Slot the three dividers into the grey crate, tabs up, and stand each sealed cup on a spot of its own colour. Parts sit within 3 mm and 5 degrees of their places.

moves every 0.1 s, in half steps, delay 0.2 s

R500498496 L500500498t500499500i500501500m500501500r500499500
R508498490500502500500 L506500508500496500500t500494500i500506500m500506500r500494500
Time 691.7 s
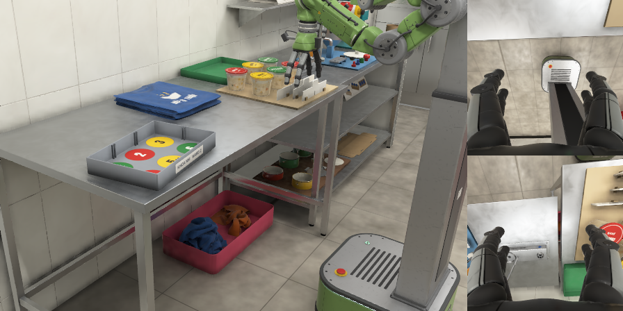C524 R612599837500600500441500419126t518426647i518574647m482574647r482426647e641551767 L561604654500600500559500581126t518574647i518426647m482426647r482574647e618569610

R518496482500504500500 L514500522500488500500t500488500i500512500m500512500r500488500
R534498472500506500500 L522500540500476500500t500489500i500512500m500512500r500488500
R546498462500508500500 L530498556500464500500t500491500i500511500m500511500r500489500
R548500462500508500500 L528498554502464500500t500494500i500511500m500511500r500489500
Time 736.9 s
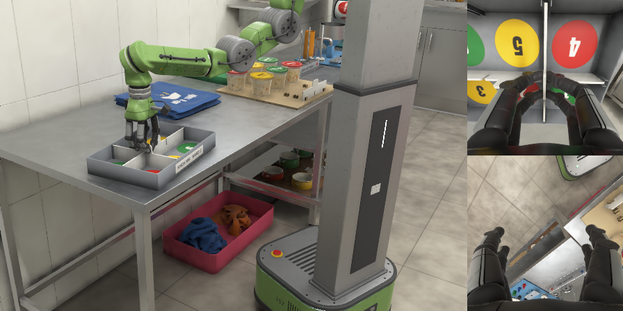C524 R656599792500600500402500478126t518426647i518574647m482574647r482426647e634564724 L442636573501600502459502409000t518506646i518492647m482492645r482507646e505578615

L502454502496500502500t500502499i500499499m500499499r500501499
L502422510t500507499i500494499m500494500r500506500
L502408528498502500500m500493500r500507500
L501432570500510500500t500505501m500495501r500505501
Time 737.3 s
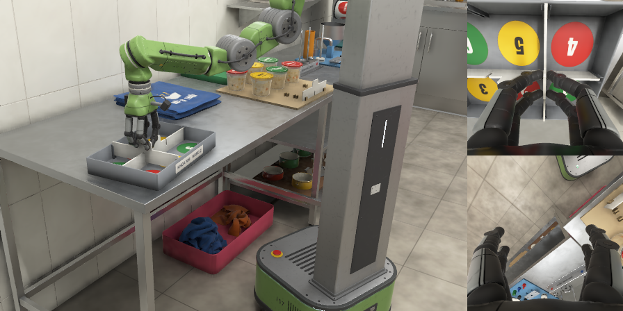C524 R656599792500600500402500478126t518426647i518574647m482574647r482426647e634564724 L442631573501600500459500409003t518509646i518490647m482490646r482509646e505577616

L503474612502518498500m500499501
L503496634502522498500
L505500636500524498500
L511500636500526498500
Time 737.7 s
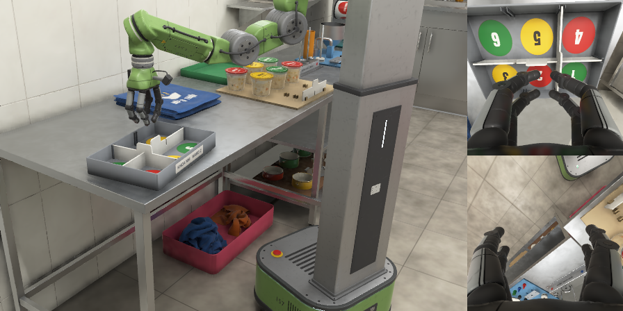C524 R657599791500600500402500478126t518426647i518574647m482574647r482426647e634564724 L442618587500600499453499412015t518515647i518484646m482484646r482515646e508575623

L515500634502528498500i500501500
L519500634504528500500
L521500632504526500500
L525500632502526498500
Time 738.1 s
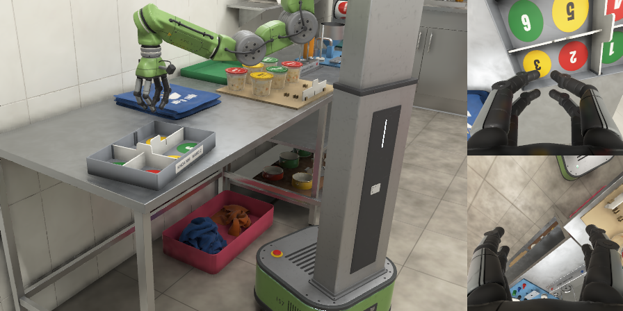C524 R656599792501600500402501478126t518426647i518574647m482574647r482426647e633564724 L443618616500600498437499422016t518516647i518484646m482485647r482515647e515577635

L531500632502526498500
L535502630502526498500
L541502628502526500500
L547500626502528500500
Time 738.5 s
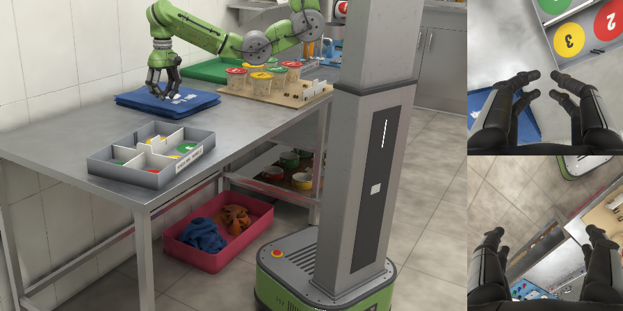C524 R656599792500600500402500478126t518426647i518574647m482574647r482426647e634564724 L448618645500600498424499436015t518516647i518485646m482485647r482515647e522579644

R502498498 L553500624502528498500
L559500622502526498500
L563500618502526498500
L569500615504526498500
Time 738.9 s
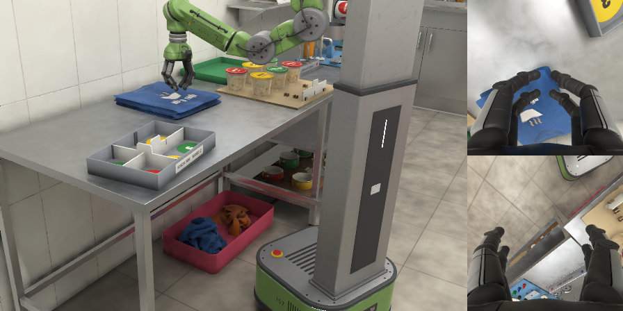C524 R657599792500600500402500478126t518426647i518574647m482574647r482426647e634564724 L458618672500600498412499452015t518516647i518485646m482485647r482515647e527580650

L577500611504526498500
L583502607502526500500
L589500601502526500500
L595500595502528498500
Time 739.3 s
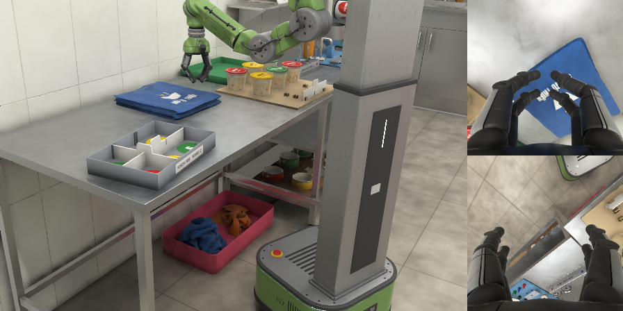C524 R657599792500600500402500478126t518426647i518574647m482574647r482426647e634564724 L472618697500600499405499469015t518516647i518485646m482485647r482515647e531581655

L601500589502528498500
L607500583502526498500
L611500577502526498500
L615500571502526498500
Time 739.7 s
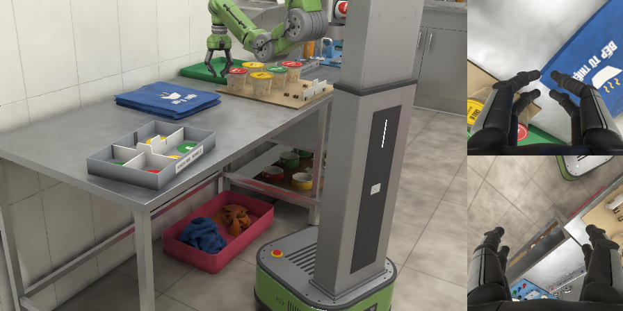C524 R657599792500600500402500478126t518426647i518574647m482574647r482426647e634564724 L492618718499600499401499489015t518516647i518485646m482485647r482515647e535581660

L620500565502526498500
L624500557502526498500
L626500551502526498500
L628498545502528498500
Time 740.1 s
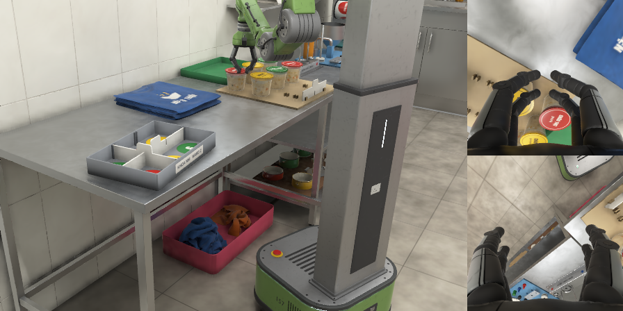C524 R657599792500600500402500478126t518426647i518574647m482574647r482426647e634564724 L516618734499600499400499508015t518516647i518485646m482485647r482515647e539582666

L630500539500528498500
L632500531500526498500
L632498527502526496500
L634500523502526496500
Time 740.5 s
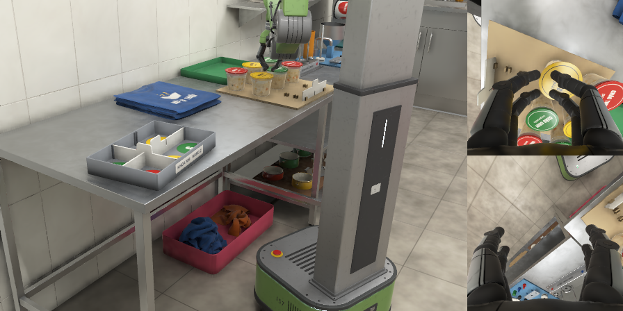C524 R657599792500600500402500478126t518426647i518574647m482574647r482426647e634564724 L543618745498600499404499528015t518516647i518485646m482485647r482515647e546582672

L632500519502526498500
L622504513500524498500
L608510507500522498500
L574520503502516498500
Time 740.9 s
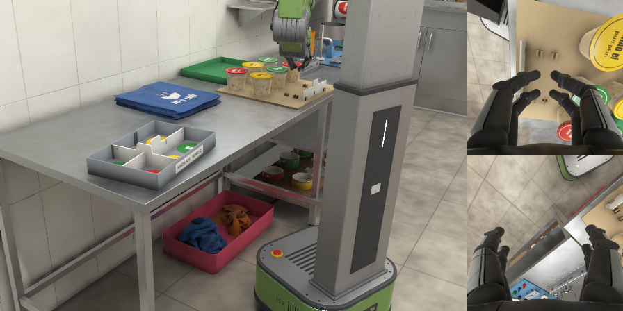C524 R657599792500600500402500478126t518426647i518574647m482574647r482426647e633564724 L571618751499600500411499545015t518516647i518485646m482485647r482515647e556581679

L540526500502508498500
L514518498
hold
hold
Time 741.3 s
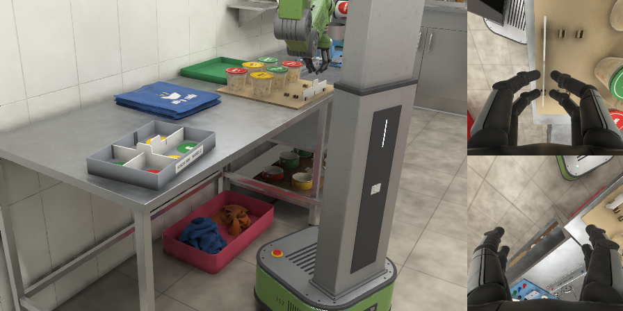C524 R657599792500600500402500478126t518426647i518574647m482574647r482426647e633564724 L588622752499600500417499555015t518516647i518485646m482485647r482515647e562582683

L500500498
hold
L502502498
L500522496500502498500
